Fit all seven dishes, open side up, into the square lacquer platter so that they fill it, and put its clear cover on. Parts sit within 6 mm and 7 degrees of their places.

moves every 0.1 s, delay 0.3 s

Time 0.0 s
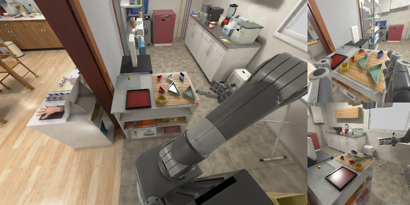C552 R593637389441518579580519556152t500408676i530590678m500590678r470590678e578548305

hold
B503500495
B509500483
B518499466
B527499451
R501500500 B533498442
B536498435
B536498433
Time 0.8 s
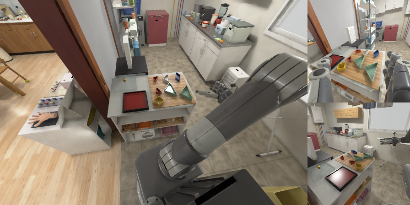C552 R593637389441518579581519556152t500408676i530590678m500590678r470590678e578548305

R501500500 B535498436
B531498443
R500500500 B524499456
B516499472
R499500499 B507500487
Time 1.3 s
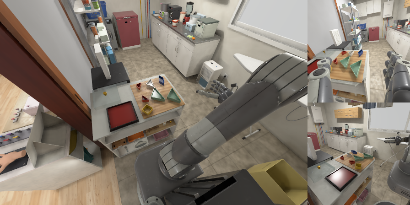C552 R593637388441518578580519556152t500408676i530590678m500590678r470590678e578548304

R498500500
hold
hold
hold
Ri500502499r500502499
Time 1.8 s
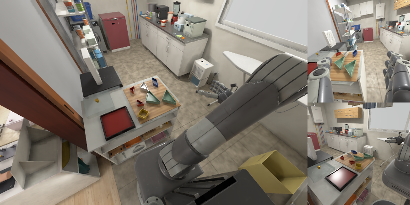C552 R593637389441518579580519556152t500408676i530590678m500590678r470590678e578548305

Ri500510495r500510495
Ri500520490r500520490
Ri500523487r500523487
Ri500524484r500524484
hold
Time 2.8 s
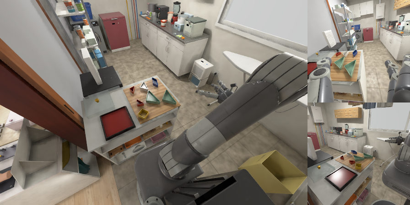C552 R593637389441518579580519556152t500407676i530625657m500590678r470625657e578548305

R483493517496502497500t500511500m500489500
R476495525493502496500t500509499m500490499
R470496532491502495500t500507499m500489499
R465497536491503494500t500507500m500489500
R463497538490504494500t500507500m500488500
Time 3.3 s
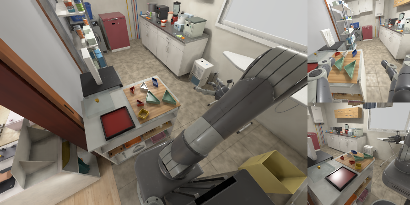C552 R586634396443525578582520553133t500420676i530625657m500576678r470625657e569543307

R463497538490505494500t500507500m500487500
R463497538490505493500t500508500m500488500
R463498538490505493500t500508499m500488500
R463498539491505493500t500508499m500488500
R463499539491505493500t500509500m500488500
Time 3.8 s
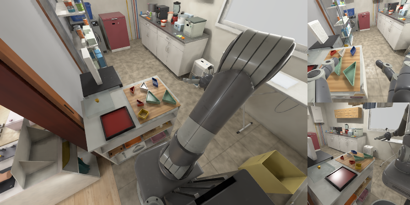C552 R566634416452545575587520544104t500430676i530625657m500557678r470625657e551536309

R463499539491506493500t500509500m500488500
R463498539491506492500t500510500m500488500
R462498539491505492500t500510500m500488500
R463499539492505493500t500510500m500488500
R464501538492506493500t500512500m500488500
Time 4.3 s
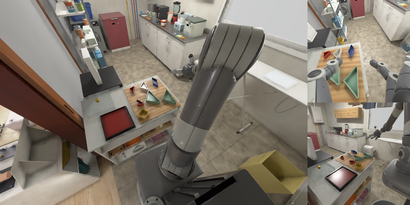C552 R546633437465563569593516533074t500443676i530625657m500540678r470625657e538535314

R465503537493506493500t500512500m500488500
R465506536493505493500t500512500m500489500
R465510536493505493500t500512500m500495500
R466516536493506493500t500512500m500496500
R467523535494506493500t500512500
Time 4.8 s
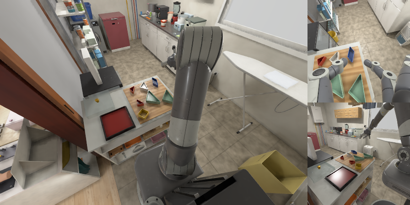C552 R526635457479576561597508522040t500458676i530625657m500522678r470625657e525541327

R472532530495505493500t500512500
R478540523496504494500t500506500m500498500
R485547516497502496500t500507497i500498502m500487495r500498502
R491551510498501498500t500505500i500499500m500501500r500499500
R496553506500501499500t500507498i500499501m500493497r500499501
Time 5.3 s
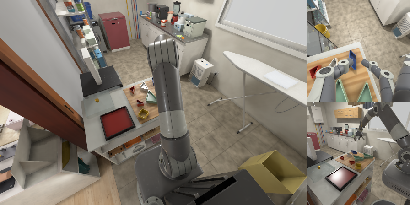C552 R510649474494585553599499512020t500474676i530625657m500518678r470625657e505557345

R498553503t500498501i500501499m500507502r500501499
R499548500t500501501i500504496r500504496
R501540499500500500500i500503497m500506502r500503497
R502530499i500503497r500503497
R501520500
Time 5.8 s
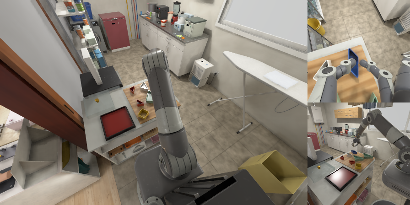C552 R507677478497586552599497511014t500478675i530623659m500516677r470623659e502571355

R500512499
R500505499
hold
hold
hold
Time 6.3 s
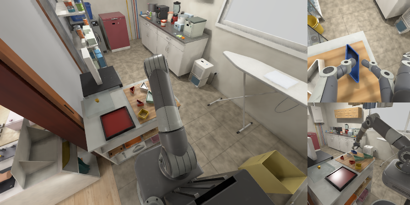C552 R507687477497586551599497511015t500480676i530622659m500518678r470622659e502576358

R501508501
R501516502
R501519501
R501516501
R501513500
R500510500
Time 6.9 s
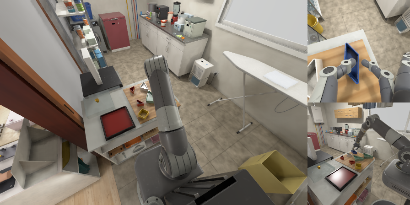C552 R507692478497586551599497511015t500480676i530622659m500518678r470622659e503579360

R499505500
hold
R500500500
hold
Rt500504500i500503498m500496500r500502498
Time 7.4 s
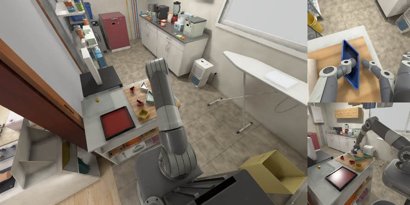C552 R508697478497586551599497511015t500480676i530622659m500518678r470622659e504581362

Rt500505500
Rt500505500m500495500
Rt500505500m500495500r500503497
Rt500505500m500495500
Rt500505500m500495500
R500499500t500501500m500498500
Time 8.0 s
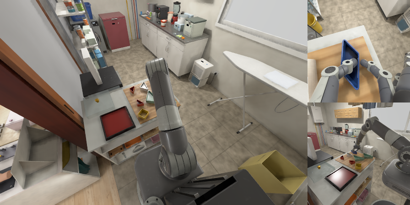C552 R508697478497586551599497511005t500485676i530624657m500513678r470621660e504581362

R500493500t500509495i500497503m500486493r500502498
R500485499500500501500t500519490i500493506m500471483r500499501
R496476493500497501500t500526485i500493506m500462475r500495504
R491472485500494500500t500525486i500492506m500464477r500493505
R483477472500489500500i500492506m500464477r500492506
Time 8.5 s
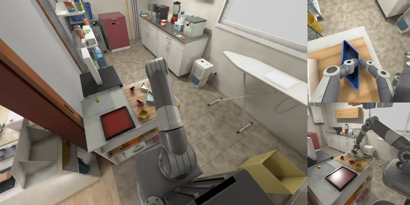C552 R508694478496586551599498511000t500488675i530622659m500509677r470619662e504579361

R476485461499484500500i500492506r500492505
R473491456499481500500i500492505r500492505
R472494455499481500500i500492505r500494504
R471497454499481501500i500492505r500493504
R471498454499481501500i500492505
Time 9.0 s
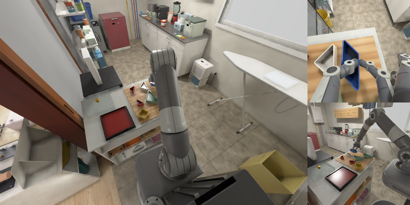C552 R497684462485586549594497534000t500489675i530610668m500509677r470608670e511562351

R472498455499481501500
R472499455499480501500i500496502r500497501
R472500455499480501500
R472500455499481501500r500497501
R471500455499481501500i500498501r500496502
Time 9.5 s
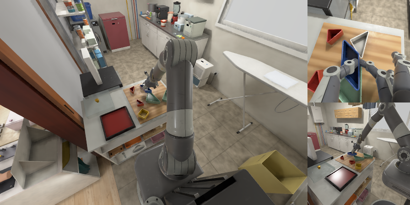C552 R481683436468586541576497565000t500489675i530600675m500509677r470600674e525552343

R471500455499481501500
R471500455499481501500
R471500455499480500500
R471500456499480500500e506499498
R471500456499481501500
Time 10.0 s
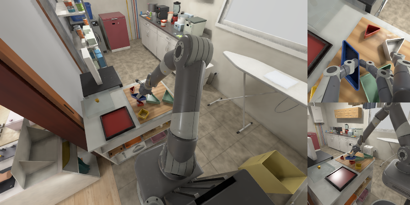C552 R466683411456586527548497588000t500489675i530597676m500509677r470595676e532549338

R472500456499481501500
R471500455499481500500
R470500455499481500500
R470500456499481500500
R471500456499481501500
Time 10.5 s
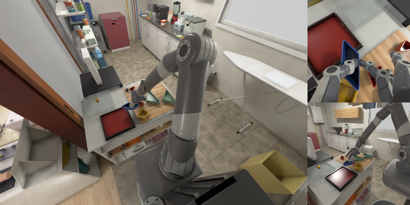C552 R449683386450586509514497599000t500489675i530597676m500509677r470595676e532548337

R471500456499481501500
R471501456499481500500
R471501457499482500500
R475502462499484500500
R480502470500487500500
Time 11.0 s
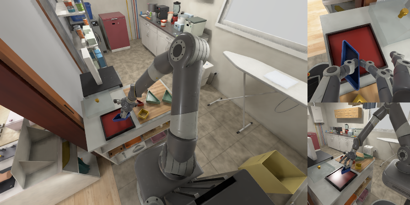C552 R433683361450586490477498597000t500489675i530597676m500509677r470595676e525549338

R486503479500491500500
R491504487499494500500
R496504494
hold
R501501500
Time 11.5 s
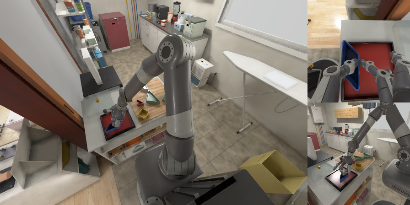C552 R424685346453586479456498590000t500489675i530597676m500509677r470595676e517551340

hold
hold
hold
R499502499499500500500
R498506499497500500500
R499510500
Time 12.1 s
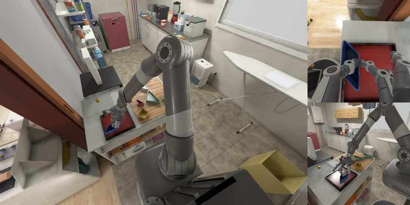C552 R424686345453586478456499590000t500489675i530597676m500509677r470595676e517551341

R500512501
R499511501
R499511501500501500500
R500511501
R501510500
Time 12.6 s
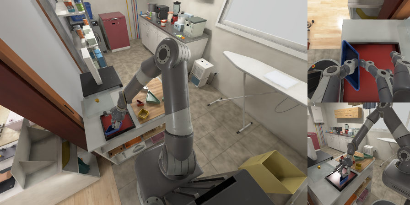C552 R423691345453585476456501590000t500489675i530597676m500509677r470595676e516556346

R501508498502500501500
R501506498504500502500
R501504499504500502500
R501503499
R500502500501500500500
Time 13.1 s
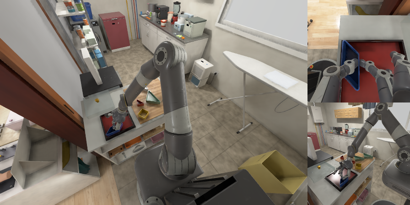C552 R423696345452585478457499590000t500489675i530597676m500509677r470595676e515559349

hold
hold
Rt500518491m500471484
Rt500506498m500490496
Rt500499500m500501500
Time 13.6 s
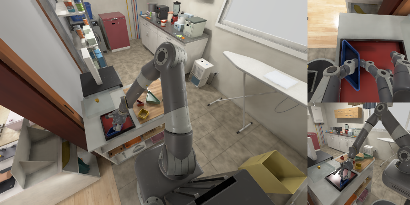C552 R423697345451585481457496590000t500489675i530597676m500509677r470595676e515560349

Rt500498500m500502500
Rt500497500m500502500
Rt500496500m500503500
Rt500494500i500513492m500506500r500514492
Ri500517490r500522487
Ri500516490r500523485
Rt500498501i500515489r500515489
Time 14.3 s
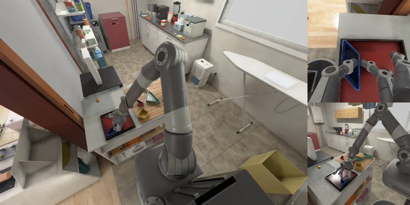C552 R423697345451585481457496590007t500484675i530599674m500514677r470598675e515560349

R500499500i500511491r500509493
R500492500i500509493r500505496
R501484500r500503497
R503476502502499499500i500502498
R508471506505497498500r500503498
